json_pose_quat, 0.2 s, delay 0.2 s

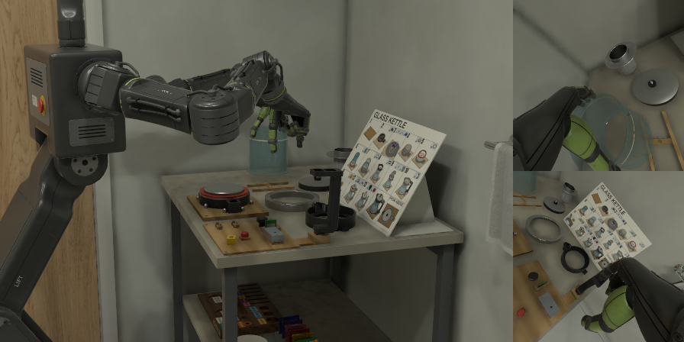R 448 -284 252, 0 1 -100, 98 22 1, 47, tips 16 5 124, 15 90 125, 6 43 74, -10 41 66, -22 39 59. L 729 280 159, -1 2 -100, -99 -16 1, 96, tips 15 23 117, 21 -113 119, 4 -115 120, -12 -112 119, -28 -108 99. Base. Camera -469 -1783 623, 47 85 -24, 87 -49 0
{"right": {"position": [0.448, -0.284, 0.252], "rotation": [0.001, -0.625, -0.780, -0.005], "gripper": 0.047, "thumb": [0.016, 0.005, 0.124], "index": [0.015, 0.090, 0.125], "middle": [0.006, 0.043, 0.074], "ring": [-0.010, 0.041, 0.066], "little": [-0.022, 0.039, 0.059]}, "left": {"position": [0.729, 0.280, 0.159], "rotation": [0.002, -0.760, 0.650, 0.010], "gripper": 0.096, "thumb": [0.015, 0.023, 0.117], "index": [0.021, -0.113, 0.119], "middle": [0.004, -0.115, 0.120], "ring": [-0.012, -0.112, 0.119], "little": [-0.028, -0.108, 0.099]}, "base": [0.000, 0.000, 0.000]}

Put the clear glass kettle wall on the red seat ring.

{"right": {"position": [0.454, -0.283, 0.250], "rotation": [0.003, -0.625, -0.780, -0.003], "little": [-0.021, 0.040, 0.060]}, "left": {"position": [0.735, 0.281, 0.156], "rotation": [0.001, -0.760, 0.650, 0.012], "thumb": [0.013, -0.001, 0.124], "index": [0.020, -0.097, 0.124], "middle": [0.005, -0.107, 0.122], "ring": [-0.011, -0.103, 0.122]}, "base": [0.001, 0.000, 0.000]}
